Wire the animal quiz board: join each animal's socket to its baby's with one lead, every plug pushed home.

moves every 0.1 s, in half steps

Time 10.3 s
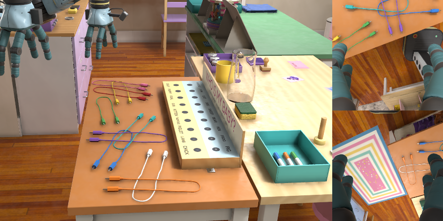C525 R421574474500600500528500596112t519434631i519566631m481566631r481434631e389532406 L449595572500600500472500404112t519566631i519434631m481434631r481566631e390572607

R498500499 L498498499
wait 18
B500503502
B502510508
B504520517
B505531525
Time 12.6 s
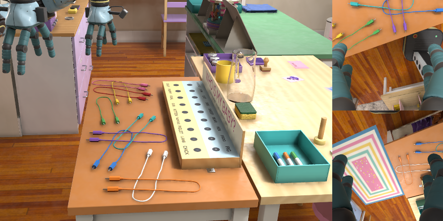C525 R423574478500600501526499597112t519434631i519566631m481566631r481434631e393532410 L448594577500600501474500403112t519566631i519434631m481434631r481566631e389572612

B506540532
B507548538
B507554544
B508558547
B508560548
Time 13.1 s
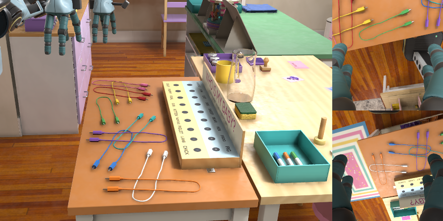C525 R435574520500600500510500599112t519434631i519566631m481566631r481434631e413532443 L444595621500600500490500401112t519566631i519434631m481434631r481566631e381572642

B508560548
R497498497 B508559547
B508555545
B507550540
B506542535
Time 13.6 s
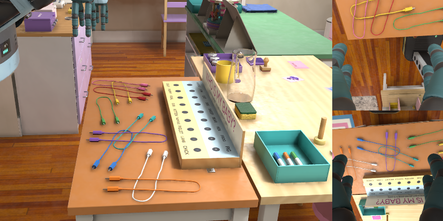C525 R439574562500600500494500600112t519434631i519566631m481566631r481434631e431532483 L433595664500600500505500400112t519566631i519434631m481434631r481566631e366572674

B505534527
B504524520
B502514511
hold
hold
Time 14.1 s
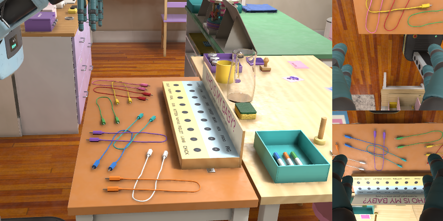C525 R439574575500600500489500599112t519434631i519566631m481566631r481434631e436532499 L427595677500600500510500401112t519566631i519434631m481434631r481566631e359572686

hold
hold
hold
hold
R497506497e500508500 L498504499e502506499
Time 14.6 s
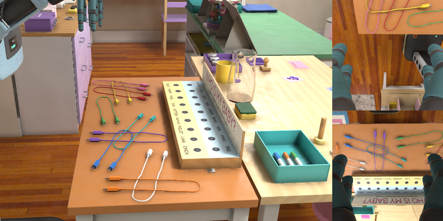C525 R439574575500600500489500599112t519434631i519566631m481566631r481434631e435532500 L427595677500600500510500401112t519566631i519434631m481434631r481566631e359572686

R498518494e500520500 L498516494e502518499
R498536494e501538502 L498534494e502536499
R499552496e502552501 L499552496e500550500
R498566499e504560501 L498566499e498560499
R498564499e502558501 L498564499e498558499
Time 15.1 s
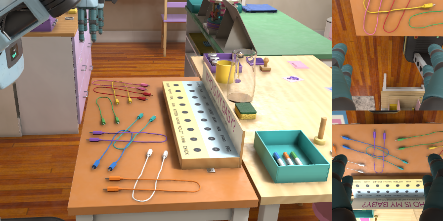C525 R439583575500600500489500599112t519434631i519566631m481566631r481434631e436539499 L427604676500600500510500401112t519566631i519434631m481434631r481566631e359580686

R497560497e502556501 L498558499e498556501
R497550497e501552502 L497550497e500550500
R497548497e501552502 L497548497e500550500
R498548499e499552502 L498548499e502550499
R498554499e501556502 L499552498e502554499
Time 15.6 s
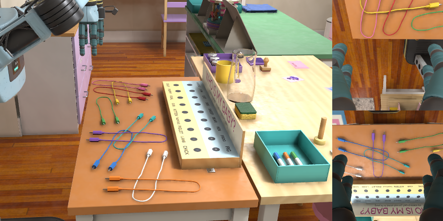C525 R439594575500600500489500599112t519434631i519566631m481566631r481434631e436550499 L427615676500600500510500401112t519566631i519434631m481434631r481566631e359591686

R499554498e501554502 L499552498e502552499
R499550496e501552502 L499548498e502550499
R499546496e499550502 L497544497e502548499
R497536497e497546503 L497536497e504544501
R498522499
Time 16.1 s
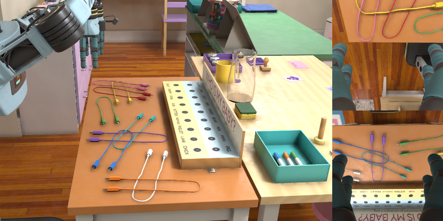C525 R439604575500600500489500599112t519434631i519566631m481566631r481434631e436561499 L427625676499600500510500401112t519566631i519434631m481434631r481566631e359601686

hold
hold
hold
R516500483503488495500t500504500i500496500m500496500r500504500 L498474499495496483500t500495500i500505500m500505500r500495500
R537500469506474490500t500512500i500488500m500488500r500512500 L496452499489490466500t500488500i500512500m500512500r500488500
R574500443505462486500 L496446501484486448500t500488500i500512500m500512500r500488500
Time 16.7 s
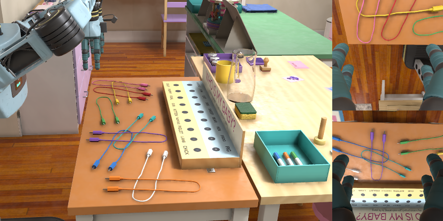C525 R442605573501600501484499599107t519439631i519562632m481562632r481438632e436563497 L428622676507600498512497401106t519561631i519438631m481438631r481562631e358605686

R603500421502454485500t500511500i500489500m500489500r500511500 L498456501480482439500t500489500i500511500m500511500r500489500e452572482
R624500405496450485500t500511499i500490499m500490499r500510499 L501470502479482435500t500489500i500511500m500511500r500489500
R632502399492444484500t500511497i500489499m500489499r500511499e501530435 L505480503476480434500t500489496i500511498m500511498r500489498
R634508396488440485500t500511491i500489494m500489494r500511494e500528444 L510484506476480434500t500489490i500511493m500511493r500489493
R632518397485434483500t500517483i500487487m500487487r500513487e499528449 L516488506476480434500t500485484i500512487m500512487r500488487
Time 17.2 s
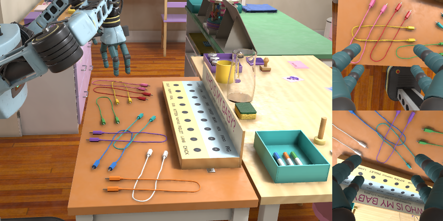C525 R463605558510599503454502589075t519456630i519547631m481547631r481453631e437570484 L429616676546588488518477404074t519544630i519454631m481454631r481546631e348622680

R628538398483432484500t500515484i500484483m500484483r500516483 L525492508474480434500t500485484i500516483m500516483r500484483
R621556402481430484500t500512488i500486485m500486485r500514485 L531496508474480432500t500488488i500514485m500514485r500486485
R609578411479428485500t500508493i500490489m500490489r500510489 L540498512472480433500t500491492i500511489m500511489r500489489
R593594423478428487500t500508496i500492493m500492493r500508493 L549500512472480433500t500492496i500509493m500509493r500491493
R569614440478428487500t500509498i500492496m500492496r500508496e504548468 L558502516472480433500t500491498i500508496m500508496r500492496
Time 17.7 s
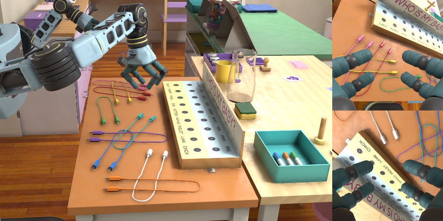C525 R490617537520598498416518551034t519476610i519526611m481526611r481474611e438578475 L437614679585550483513449415033t519524610i519474611m481474611r481526611e343642667

R547630459478432487500t500503499i500491498m500491498r500509498e502550470 L567504517472478433500t500494499i500508498m500508498r500492498
R525646477483446490500t500503498i500497498m500497498r500503498e505554478 L578506521472476435500t500496499i500503498m500503498r500497498
R511650487488464493500t500510494i500488492m500488492r500512492e507558486 L591506523473476437500t500491494i500512492m500512492r500488492
R503614495t500503498i500495497m500495497r500505497e504542491 L609506527474474443500t500497499i500504498m500504498r500496498
Rt500506497i500489494m500489494r500511494 L626504531481472453500t500494497i500510495m500510495r500490495
